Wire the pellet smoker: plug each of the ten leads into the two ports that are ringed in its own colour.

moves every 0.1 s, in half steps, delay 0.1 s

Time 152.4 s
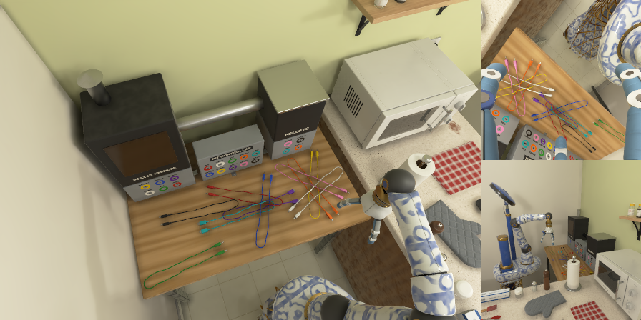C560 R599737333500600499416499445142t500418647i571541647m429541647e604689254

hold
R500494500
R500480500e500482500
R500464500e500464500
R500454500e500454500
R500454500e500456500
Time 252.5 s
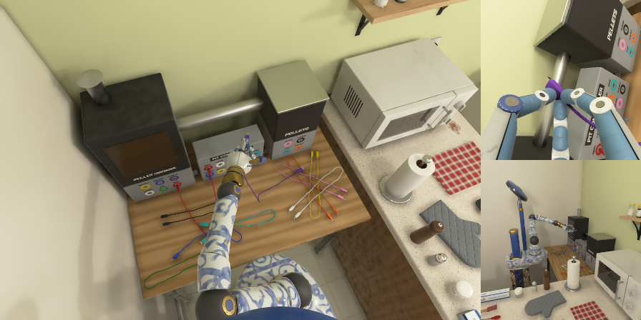C560 R501736399519537591492593464006t500484647i509503647m493503646e484694263

R485608485480486503500
R491608481480484503500
R495608480480484503500e529472552
R504608476480484503500e530472562
R508608474480482501500e527478572
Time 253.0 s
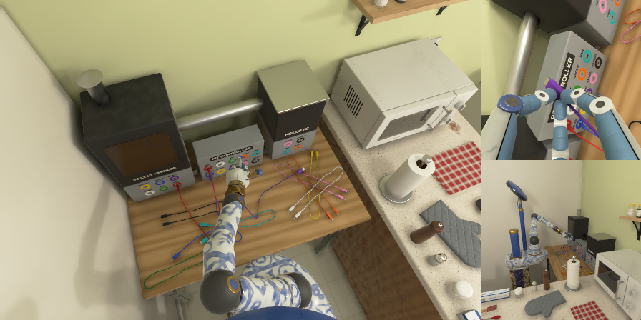C560 R497766394507552585496585448006t500484647i509503647m493503646e487689272

R510610473480480501500e521488580
R510610477484480501500e506504587
R507610486490480499500e482530593
R504610500494480500500e460558598
R494602526496478500500e457574603
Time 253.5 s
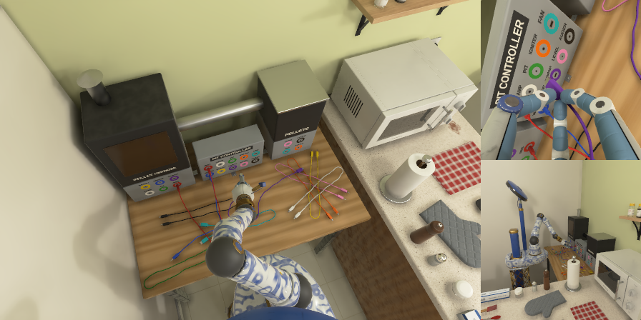C560 R498795388493563577506578437006t500484647i509503647m493503646e487691293

R487590549498476502500
R482568565498478502500
R479546569498480500500
R482528557500484500500
R487518541500488500500
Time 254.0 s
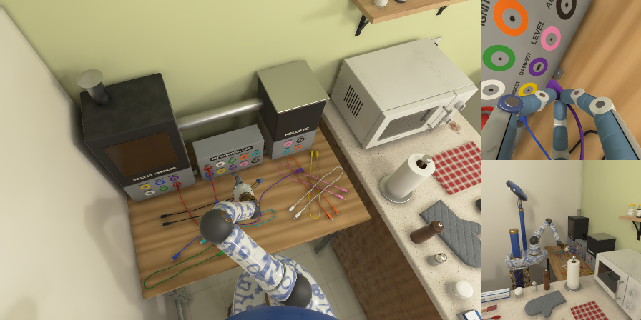C560 R494816401478564573518577438006t500484647i509503647m493503646e480709317

R494506524
R497500510
hold
hold
R500496506
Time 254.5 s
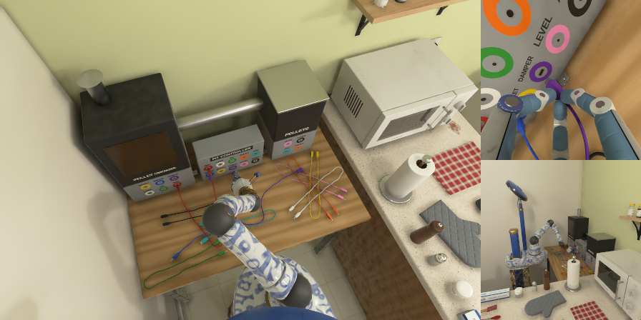C560 R492818406475564572521577439006t500484647i509503647m493503646e481712322

R499494514
R499492518
R499494516500502498500
R495498512
R493502508
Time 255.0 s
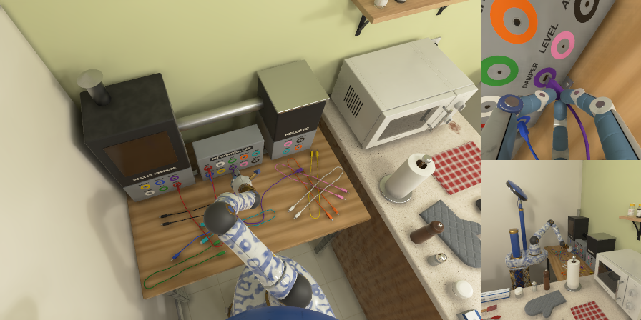C560 R492817410475564572521576439006t500484647i509503647m493503646e482712323

R496504506
R496504504
R496504504m510498495
R494504506
R496500506i491498496
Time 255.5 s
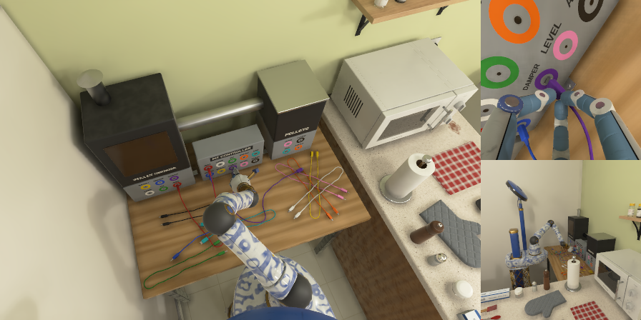C560 R490818411476565572522576439005t500484647i507505646m494504646e481713323

R497496508m510497495
R497494508i492496496
R497494508m509495494
R497496508
hold
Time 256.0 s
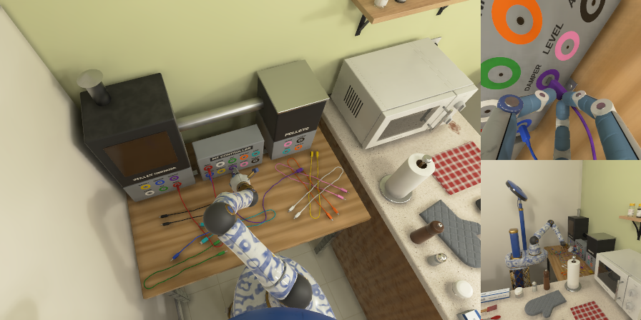C560 R490818411476565572522576439007t500484647i507507647m494506647e482712323

R497498508
hold
hold
R495496510
R495494512
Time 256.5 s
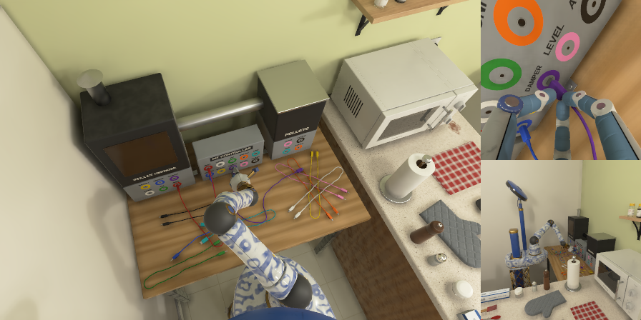C560 R490817411476565572522576439007t500484647i507507647m494507646e482712323

R493494514
R491494515
R493496518
R495498520
R493498520
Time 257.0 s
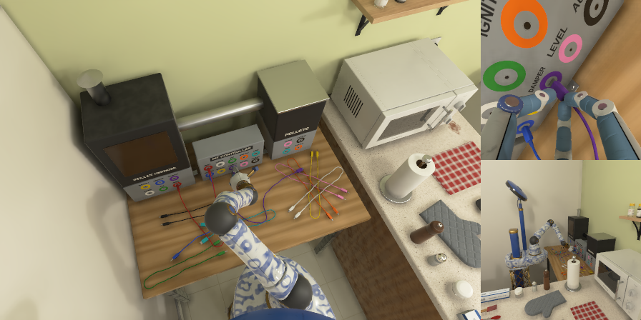C560 R490816412476565572522576438010t500484647i507510647m494509647e483711323

R493498516i492494496
R491496515i492494496
R489498515
R491500517
hold
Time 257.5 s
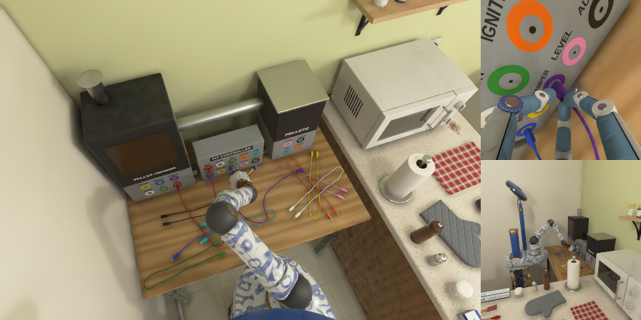C560 R490816414477565572522576438010t500484647i507509647m494509647e483711323

hold
R498504506t500498500i509501499m490501500
R502506494t500496500i513502499m487502500
R505504492i514502499m485503500
Ri508501500m493501500
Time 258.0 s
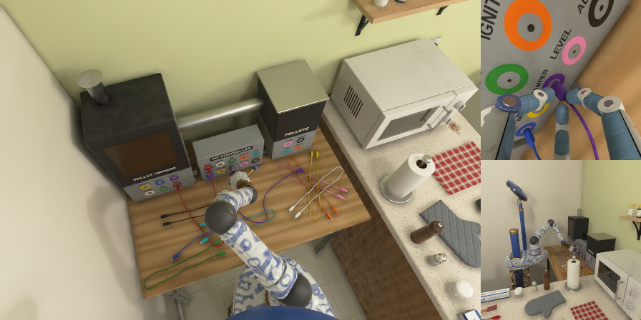C560 R490816413476565572522576439020t500482647i515510646m485510646e483711323

R502500498i501499501m499500500
R502498496i498499501
R505486488
R511474483
R520464477500510500500
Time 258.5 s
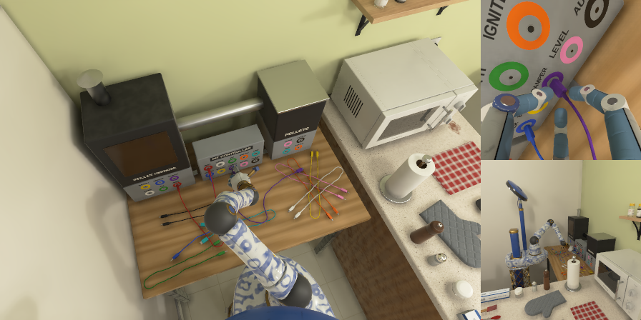C560 R491814411476564573521576439025t500480647i518510647m482511646e483710322

R529460478500520500500
R539464483500530500500
R547474489500534500500
R548484497500536500500
R550490501500538500500
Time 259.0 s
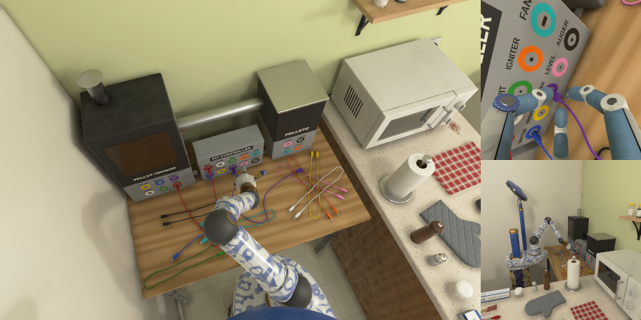C560 R501806407492564576507576436024t500480647i517510647m482510646e483703314

R550494505500538500500
R552498507500538500500
R554502507500538498500
R553502509500538498500
R553504511500536500500
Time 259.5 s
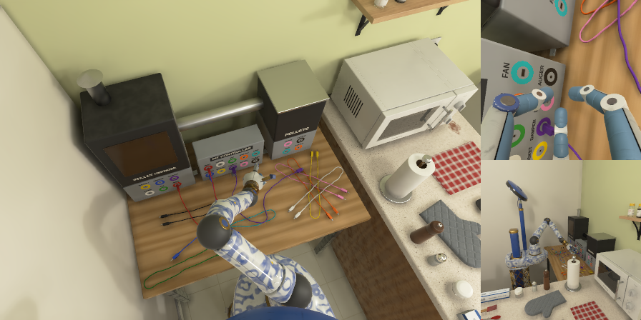C560 R516805408519565574485576437024t500480647i517510647m482510646e479706311

R553506511500536500500
R553506513500538498500
R553508513500538498500
R553510513500536500500
R555512516500536500500
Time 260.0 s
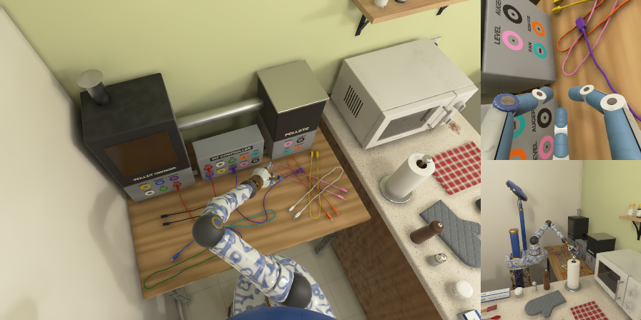C560 R531807411542564564465576446024t500480647i517510647m482510646e474715314

R553512515500538500500
R551514515500538500500
R551518515500536500500e496560536
R551520515500534500500e502560538
R545524515500532500500e508556539
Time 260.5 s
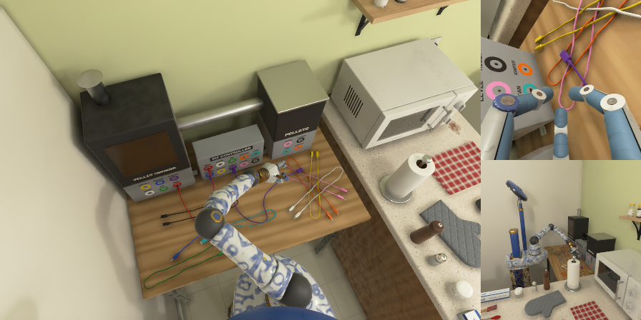C560 R545811415561565546448576461024t500480647i517510647m482510646e473727323

R539526515500528500500e512550537
R531526512500518500500e512540531
R524524508500508500500e511528523
R512516503e505514510
Re504500504
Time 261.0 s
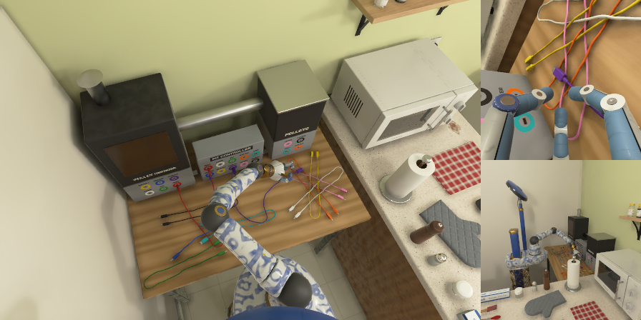C560 R554817417568565534442576471024t500480647i517510647m482510646e476739332

R500500500
hold
R502500502t500502500i498499500m501499500
R512500505t500504499i495497498m504497499
R522502507t500514493i482490490m517490491
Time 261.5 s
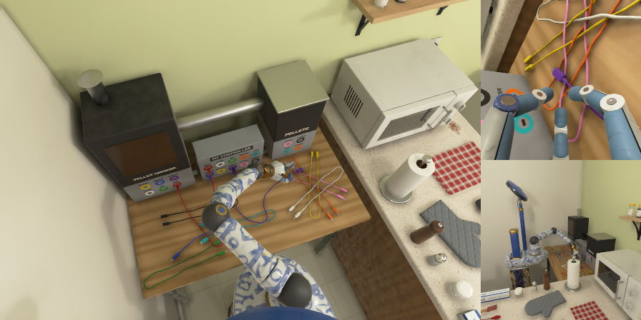C560 R554818418568565535442576471022t500482647i517509647m483510646e476739333

R529508510500498500500t500502499i498499499m502499499
R531512512500496500500t500496502i505503503m497502503
R529516510502496500500
R526520508t500496502
R518524505500498500500
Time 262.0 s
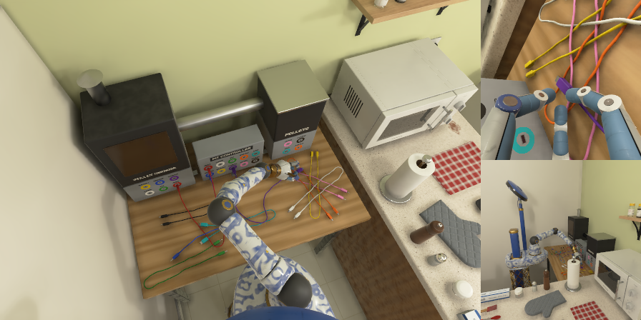C560 R562821420567564536443576470018t500483646i515508646m486508646e481740338

R512528505
R508524503
R504518500
R502510500
R500504500m499501500
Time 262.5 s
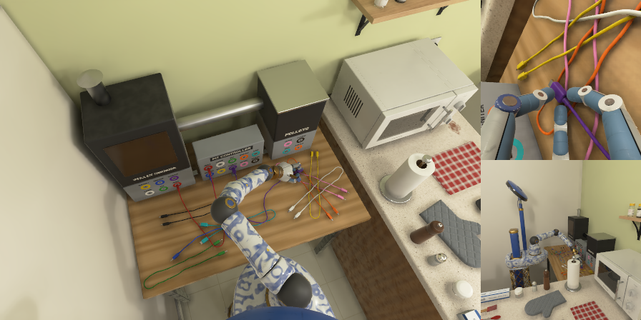C560 R564827421567564537443576469019t500482647i515509647m485508647e483744341

hold
hold
Rt500503500i485492495m514493495
hold
Rt500502500
Ri486494493m515495493
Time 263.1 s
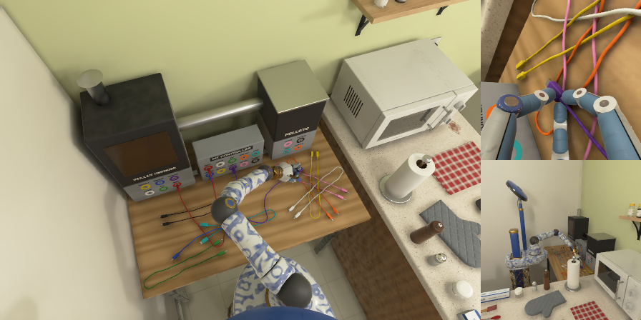C560 R564827421567565537443576469008t500484647i509503645m491503645e483744341

Ri480493488m521494489
Ri474493483m526494485
Rt500501499i471494479m528496481
Ri470497479m530498479
Ri469499478m531500478
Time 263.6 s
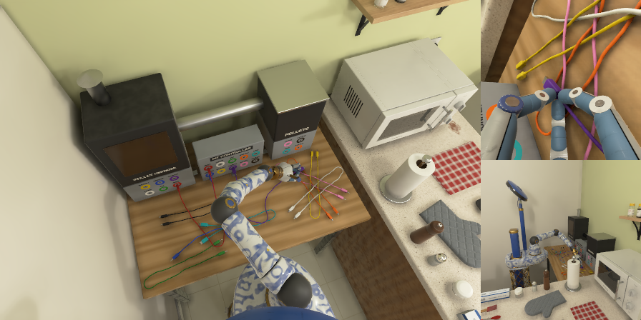C560 R564827421567564537443576469004t500484647i508500645m493500645e483744341

hold
hold
hold
Ri500500501m501500499
Rt500499501i515508501m485508501
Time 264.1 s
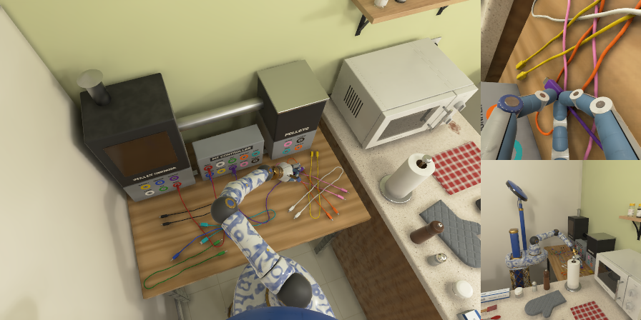C560 R564827421567564537443576469003t500485646i506502644m494502645e483744341

Ri513507499m487507499
Ri513507498m487508498
Ri505504501m495504501
Ri500502503m500501503
Ri498500503m502500503
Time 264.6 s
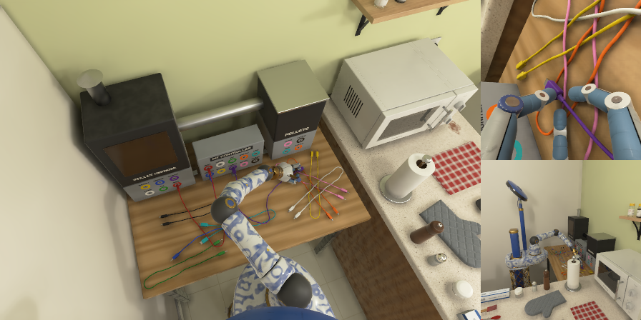C560 R564827421567564537443576469023t500484647i519509643m481510643e483744341

hold
hold
hold
Ri498501500
hold
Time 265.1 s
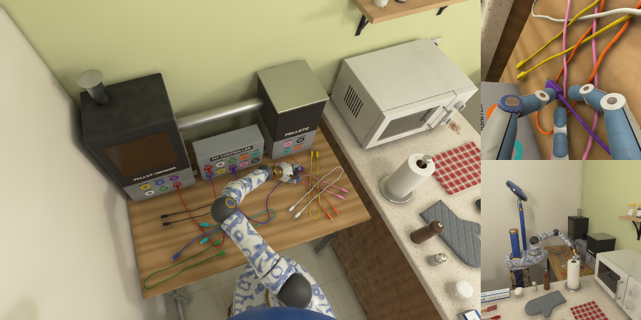C560 R564827421567565537443576469022t500484647i518509647m482509646e483744341

Rt500498500i497500500m503500501
R504496502500498500500
R506492504500496500500i496500500
R506490504500494498500
R506492502500492498500i499500500
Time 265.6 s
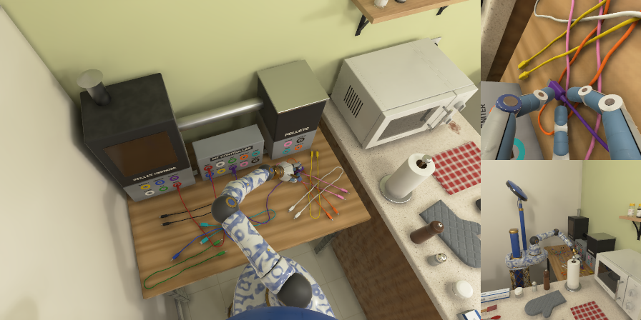C560 R565826422566564538444576468019t500482647i515509647m485509647e484743341

R504496502500492500500i501500500
R504500502500494500500
R504504502500496500500
R502510500500496500500m499500500
R502510500
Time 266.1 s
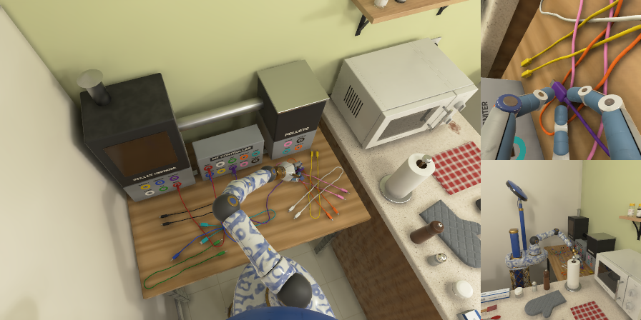C560 R566826422564564541446577465020t500482647i515509647m485509647e485741342

R502510500
hold
hold
Rt500502500i499500500m502501501
Ri485492494m514494495
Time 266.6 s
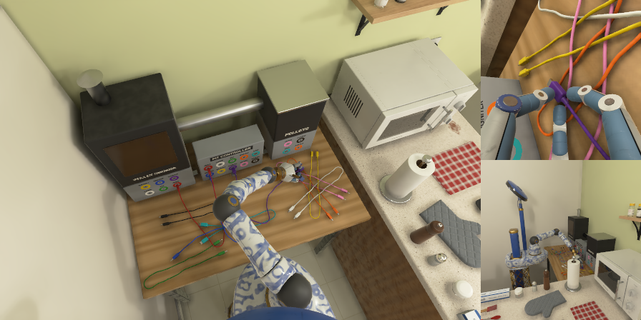C560 R566827422564564542447577465019t500482647i516508647m485507646e485742342

Ri485492495m514494495
hold
Ri484494493m515495493
Ri484494491m522494488
Rt500501499m526494484
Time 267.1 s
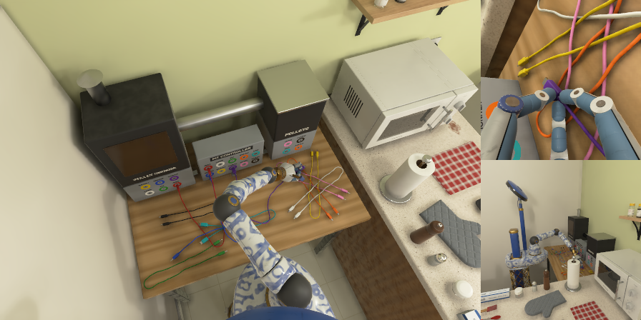C560 R566827422564564542446577465006t500484647i508501645m491501645e485742342

Rt500502499m529496481
Rt500503498i483497491m530497478
Rt500503499m529499478
hold
hold
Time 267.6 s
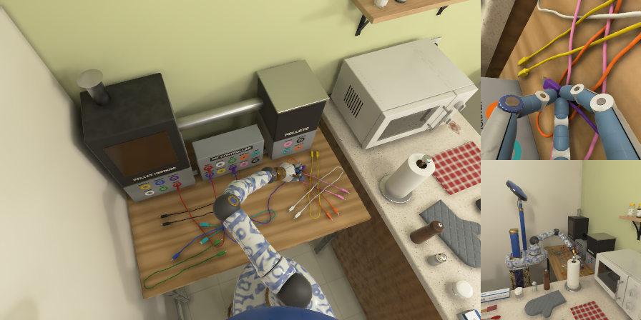C560 R566827423564564542447577465004t500486646i514499647m500502642e485742342

hold
hold
Rt500498501m487492506
hold
hold
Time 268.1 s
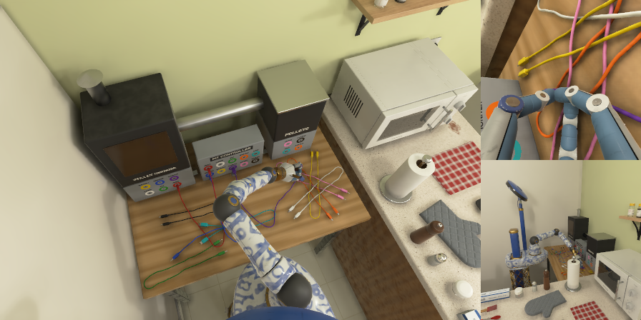C560 R566827422564564542447577465007t500484647i506494643m506508639e485742342

hold
Rt500502499
hold
hold
hold
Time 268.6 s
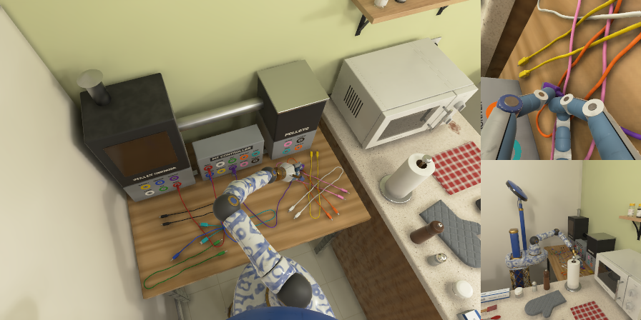C560 R566827422564564542447577465006t500483647i495494637m496506644e485742342

hold
hold
Ri518513511m490502503
R502498502t500496500i524517511m486504502
R502496502m487504502
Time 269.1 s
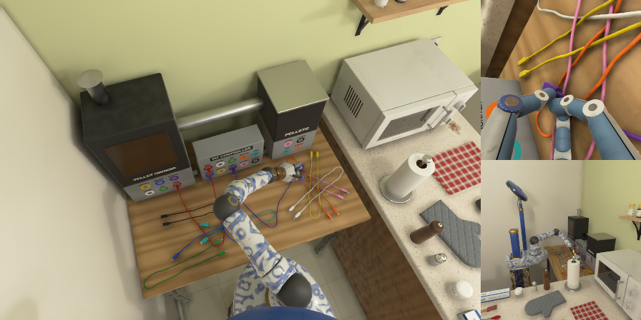C560 R566827422564564542447577465004t500484647i499497640m492508646e485742342

R500496500i513509504m491503501
Ri509506503
R500498500i508505503
R500494498i507505503
R496488496i507505502
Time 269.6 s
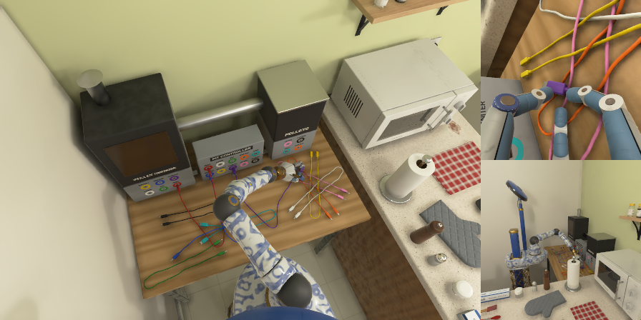C560 R566826423564564542447577465023t500480647i516508646m482510647e485742342

R490480493i506505502m501500500
R483470491
R469458484500502500500i499500500
R460450475500506500500i496497499
R450454471500508500500e459484451
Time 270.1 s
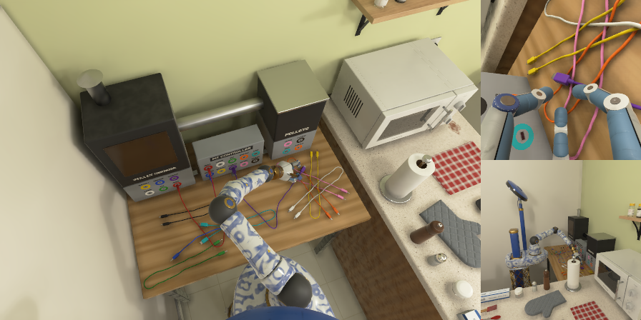C560 R561819420564564541446577465027t500480647i521513648m482510647e482736338

R448466473500510500500i497498499
R465492484500510500500
R490514495
R502516502
hold
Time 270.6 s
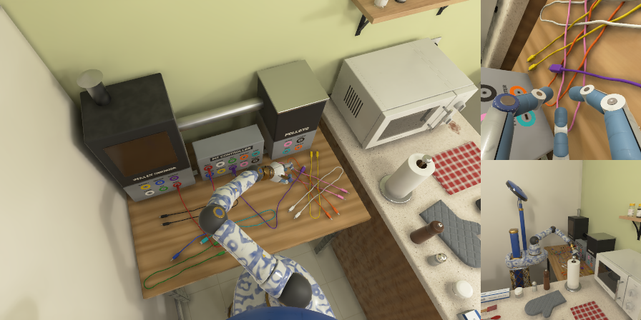C560 R553815415567564537444577469025t500480647i518510647m482510647e475736330

hold
hold
R496490496
R493480490500494500500
R497476486500486500500
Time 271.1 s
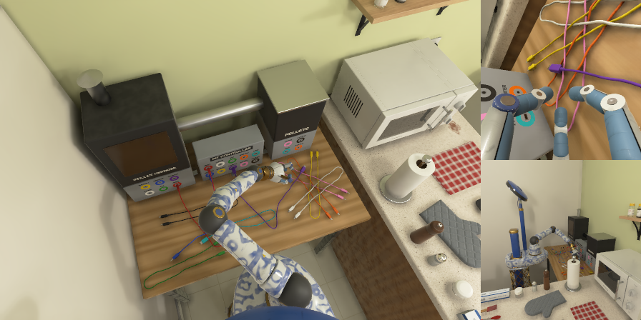C560 R552814414567564538444576469025t500480647i518510647m482510647e475736329

R507482484500478500500
R519490483500472500500
R527496484500468500500
R533502484500466498500
R533506484500466500500
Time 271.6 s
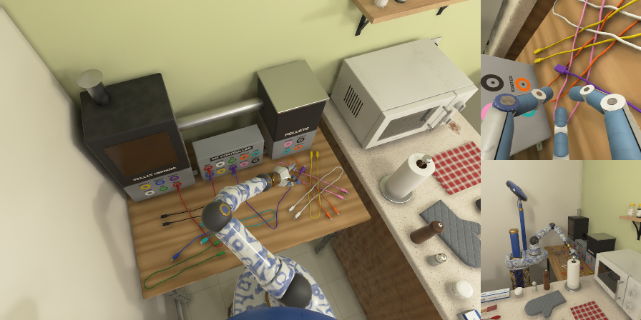C560 R556811411556564552453577456024t500480647i518510647m482510647e479723328

R529510488500470500500
R526512494500474500500
R520514499500482500500
R514514503500488502500
R508510503
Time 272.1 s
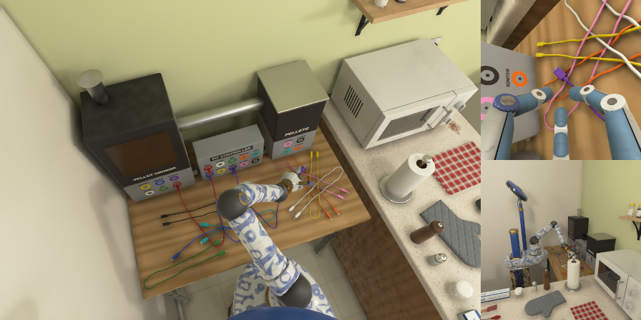C560 R562814409543564564465577447024t500480647i518510647m482510647e491715335

R504504500
hold
hold
R511502515t500497500i502501500m498501500
R520504531
R524508538t500498500
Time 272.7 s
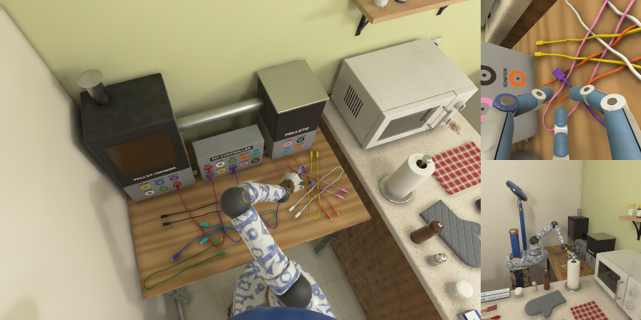C560 R563816410542564564465576446025t500479647i518510647m482510647e494715337

R524512536e528514528
R522514533e524516526
R518516529502502500500e521520523
R514520525e515522521
R513524519
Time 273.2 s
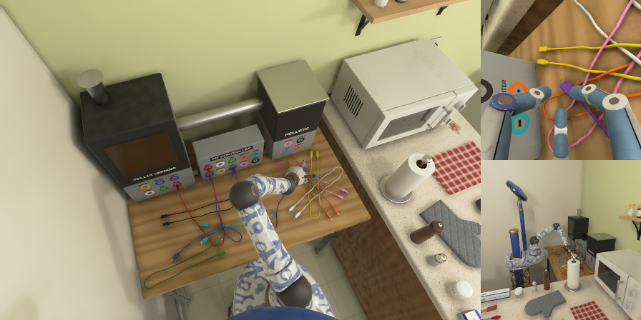C560 R569819420542564564465577446029t500477647i519511647m481511647e500719344

R511528515
R507528510
R504526506
R502524502
hold
